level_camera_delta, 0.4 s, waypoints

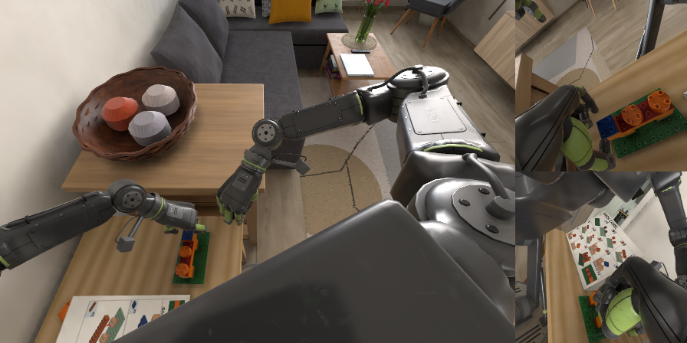R -46 497 166, -14 94 -30, -52 -33 -79, 0, tips 21 44 80, 17 48 125, 6 43 74, -10 40 67, -22 39 60. L -214 622 170, -13 99 -9, -99 -14 -4, 27, tips 16 -17 107, 16 -77 108, 7 -43 73, -10 -40 64, -22 -40 56. Base. Head -26 58. Camera 1424, 0 85 53, 100 0 0

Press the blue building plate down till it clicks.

R500500500500500500500t500500500i500499500m500500500r500500500l500500500 L498484500503498472501t500501500i500500500m500500500r500500502l500500503 B500500500
